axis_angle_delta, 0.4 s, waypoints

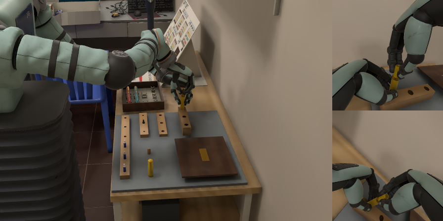R 552 42 108, -1 0 -100, 100 -8 -1, 1, tips 11 33 103, 20 48 105, 5 46 103. L 553 48 66, -1 -82 -57, -100 1 0, 6, tips 12 -30 104, 20 -49 106, 5 -48 105. Base. Camera 392 -1082 661, 8 87 -48, 100 -9 0

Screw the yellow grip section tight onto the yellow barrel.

right position: 0.0 0.2 0.1; rotation: -0.02 -0.01 -1.00 37.4; gripper: 0.0; thumb: 0.3 0.7 -0.2; index: -0.1 -0.5 -0.2; middle: 0.0 0.0 -0.1
left position: 0.0 0.1 0.0; gripper: 0.0; thumb: 0.2 -0.9 -0.3; index: -0.1 0.7 -0.2; middle: -0.1 0.5 -0.2
base: 0.0 0.0 0.0
